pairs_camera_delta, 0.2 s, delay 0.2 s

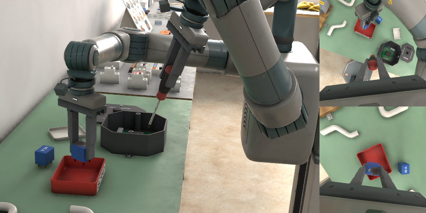R -206 118 1337, -5 94 34, -81 -24 54, 47. L 22 -74 1338, -33 81 49, -40 -59 70, 28. Base. Camera 1512, 5 -94 -34

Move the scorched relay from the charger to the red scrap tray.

R: position x=-1 y=+17 z=+7 grip=-10 | L: position x=+0 y=+0 z=+0 grip=-28 | base forward=+0 left=+0 turn_left=+0.0
